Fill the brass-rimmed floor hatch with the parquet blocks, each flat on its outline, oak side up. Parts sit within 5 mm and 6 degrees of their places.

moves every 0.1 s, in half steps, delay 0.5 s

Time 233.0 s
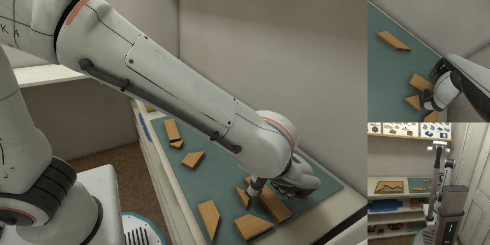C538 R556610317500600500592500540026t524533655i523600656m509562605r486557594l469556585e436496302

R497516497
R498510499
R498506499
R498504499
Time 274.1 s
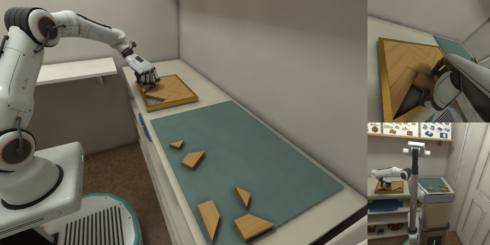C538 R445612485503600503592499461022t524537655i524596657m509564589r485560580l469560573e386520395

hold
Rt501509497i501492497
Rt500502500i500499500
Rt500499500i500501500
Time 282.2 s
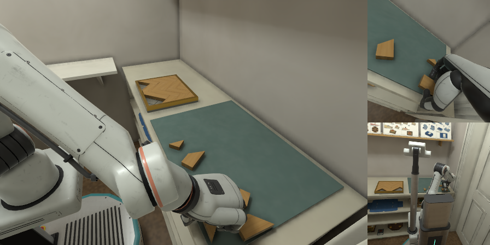C538 R513615303500600500595500533022t524537655i524598657m509562605r486557594l470555585e400499322

R500490500t501514495i502486495m500500495r500500496l501501496
R497482501m500500495r500500496
R497474501r500501496l501501497
R500472500m500500496r500501496l500501497
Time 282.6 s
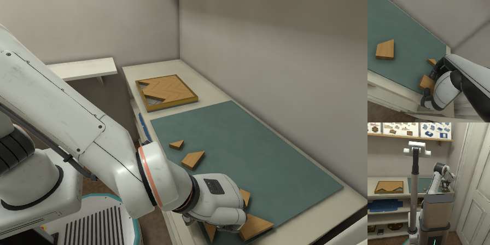C538 R513615303500600500595500533021t524537655i524596656m509562603r486557592l470556583e400499322

R500474500m500500496r500501496l500501497
R497480501
R497486501m500501496r500501497l500501497
R498492499
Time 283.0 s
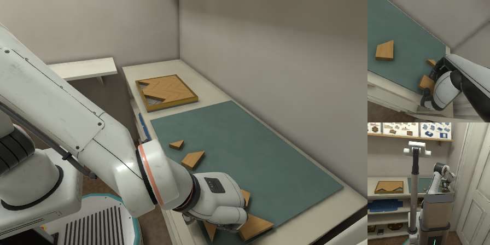C538 R513612303500600500595500533020t524537655i524596657m509561596r486557586l470557578e399499322

R500496500m500502498r499502498l500501498
hold
hold
Rm500501499r500502499
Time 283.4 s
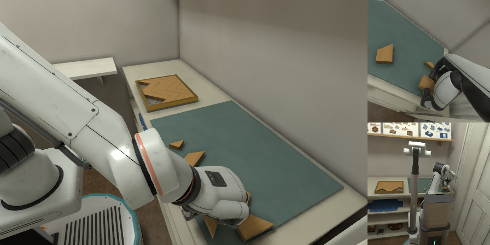C538 R513608303500600500595500533020t524537655i524596657m509562592r486558582l469558574e397498323

R500494511
R503486528503502499500
R508480551501506498500
R510480578500510500500
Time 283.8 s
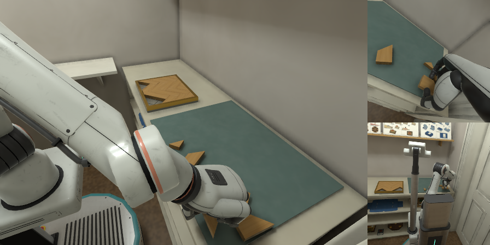C538 R513608303500600500595500533021t524537655i524596657m509564590r486560580l469559573e397498323

R510484602500514500500
R509492621500516500500
R503496621501516498500
R498498617503516499500
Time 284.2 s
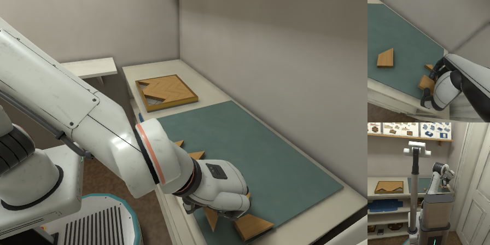C538 R515605309500600501595499531022t524537655i524596657m509564589r486561580l469559572e396498325

R496496607503514499500
R492498601503512499500
R486498598503512499500
R482498599503514499500
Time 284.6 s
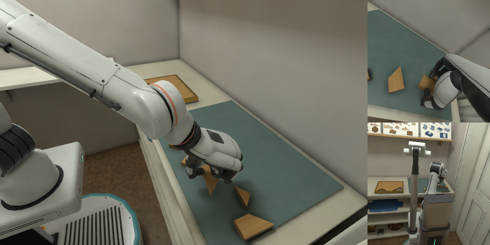C538 R517604333500600501598500519022t524537655i524596657m509565589r486561580l469559572e391496331

R480498598503514499500
R475498598503512499500
R469498608503514499500
R461500616504516502500
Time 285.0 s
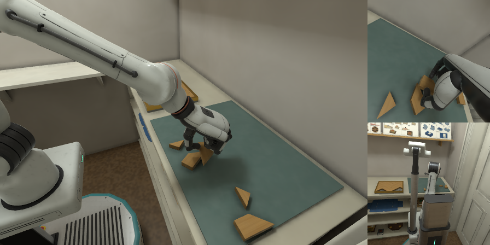C538 R515603356501600502600499509022t524537655i524596657m509565589r486561580l469559572e389495336

R452500621504518502500
R448498617502516501500
R443498613502516501500
R436500614504516502500
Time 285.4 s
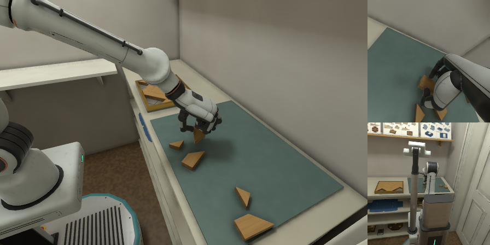C538 R510603379502600503600498499022t524537655i524596657m509565589r486561580l469559572e387495340

R430500607504516502500
R425500603504516502500
R421500599503516503500
R417500597503516503500
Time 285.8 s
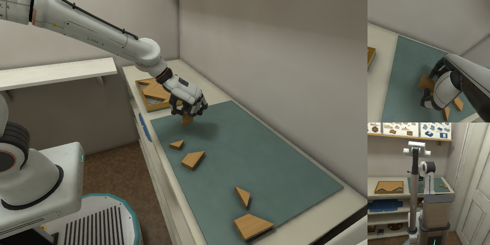C538 R499603405503600503599498486022t524537655i524596657m509565589r486561580l469559572e388496346

R420500585503514503500
R427502569501512503500
R444506550500510504500
R462510532502506505500
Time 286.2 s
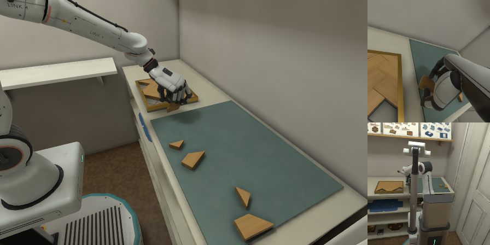C538 R483603428504600505596498473022t524537655i524596657m509564589r486561580l469559572e388498355

R481514514
R496512500501500503500
R500510496
R500506496
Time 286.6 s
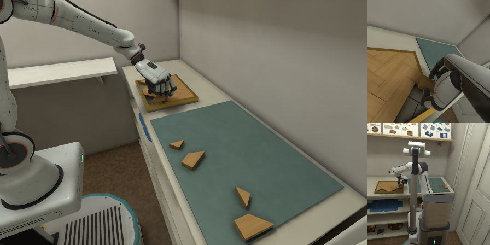C538 R468604444505600505593497463022t524537655i524596657m509564589r486561580l469559572e387501364

hold
hold
hold
hold
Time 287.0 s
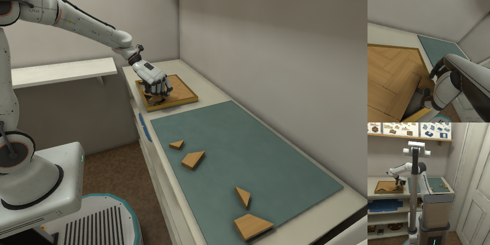C538 R465607446503600505593499462022t524537655i524596657m509564589r486561580l469559572e387501366

hold
R502498496
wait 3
R497496497500502500500
R496496494498504499500
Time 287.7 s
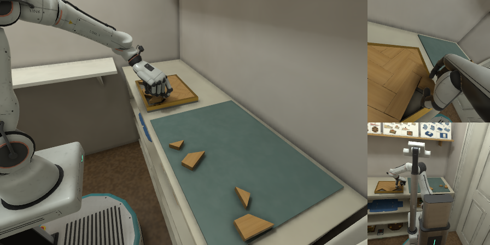C538 R465607446503600506593499462022t524537655i524596657m509564589r486561580l469559572e387501366

R496496494
R496498494497502501500
R498498495497502501500
R499498497
hold
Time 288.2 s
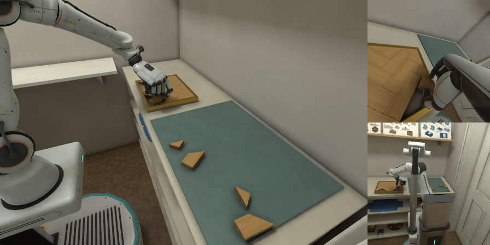C538 R465607446503600505592499461022t524537655i524596657m509564589r486561580l469559572e387501366

hold
R499500497
R499502497
R499504497
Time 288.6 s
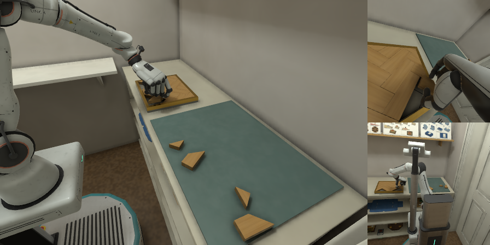C538 R465607445503600503592499460022t524537655i524596657m509564589r486561580l469559572e387502366

R499506497
R499510497
R499514497
R499516497
R499516497
R500514496
